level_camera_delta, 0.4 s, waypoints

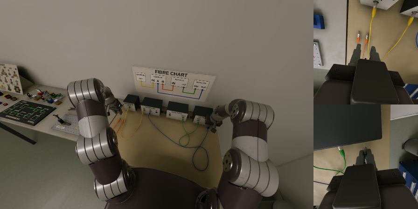R 388 676 442, 4 98 19, 97 0 -24, 11. L -288 599 514, 4 98 20, 97 1 -24, 30. Base. Camera 1609, 0 71 71, 100 0 0

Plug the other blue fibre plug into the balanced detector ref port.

R502500502502500500489 L500500500 B500500500
